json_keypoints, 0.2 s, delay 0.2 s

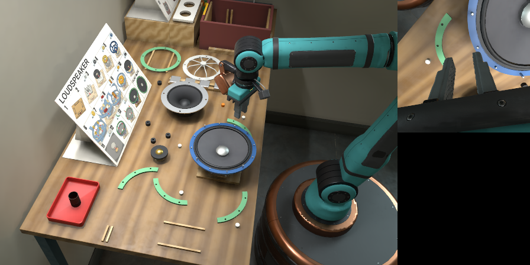R 459 36 965, 0 1 -100, 49 87 1, 26. Base. Camera 448 965 1848, 11 -67 -73, -98 -18 3
{"arm": {"points": [459.6, 34.3, 1084.5, 448.1, 15.7, 964.3, 470.6, 55.5, 964.7]}, "base": [0.0, 0.0, 0.000]}

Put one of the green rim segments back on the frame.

{"arm": {"points": [438.8, -22.9, 1000.0, 423.4, -39.1, 879.9, 455.4, -6.4, 880.1]}}
